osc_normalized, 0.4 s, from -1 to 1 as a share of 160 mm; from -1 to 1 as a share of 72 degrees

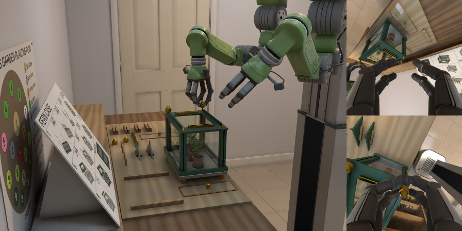R 485 13 229, -3 4 -100, -91 -42 1, 0, tips 18 -7 141, 18 3 140, -18 16 146, -18 -17 145. L 499 352 324, 49 -41 -77, 64 77 0, 34, tips 18 25 146, 18 -25 147, -18 -25 147, -18 25 147. Base. Camera 895 1278 550, -22 -94 -27, -97 23 -1

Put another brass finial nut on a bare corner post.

[-0.003, 0.000, -0.050, 0.005, 0.005, 0.000, 0.72, 0.000, -0.128, 0.053, 0.000, 0.173, 0.080, 0.000, 0.176, 0.095, 0.000, -0.176, 0.094, 0.000, 0.000, 0.000, 0.000, 0.000, 0.000, 0.45, 0.000, 0.000, 0.000, 0.000, 0.000, 0.000, 0.000, 0.000, 0.000, 0.000, 0.000, 0.000, 0.000, 0.000, 0.000]
